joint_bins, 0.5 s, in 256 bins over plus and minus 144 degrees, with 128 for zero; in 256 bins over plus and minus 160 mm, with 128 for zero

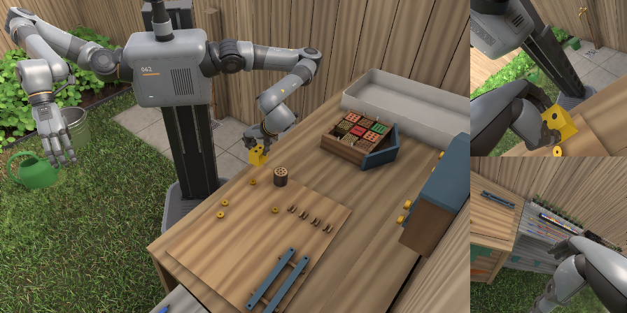R joints 51 126 -33 143 109 -47 28, 452 -260 323, 0 1 -100, 94 34 0, 96, tips 17 -13 122, 29 106 123, 6 107 125, -18 107 121. L joints -16 80 14 134 120 -99 -91, 293 304 133, -1 1 -100, 68 73 0, 40, tips 16 -17 124, 26 -74 125, 6 -74 125, -13 -42 57. Torso joints 629. Base. Camera 1196 233 946, -73 -1 -68, 3 100 -5

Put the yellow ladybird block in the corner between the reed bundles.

128 128 128 128 128 128 128 255 128 128 128 128 128 128 128 128 128 128 128 128 116 121 147 129 130 127 139 69 128 128 128 128 128 128 128 128 128 128 128 128 128 128 128 128
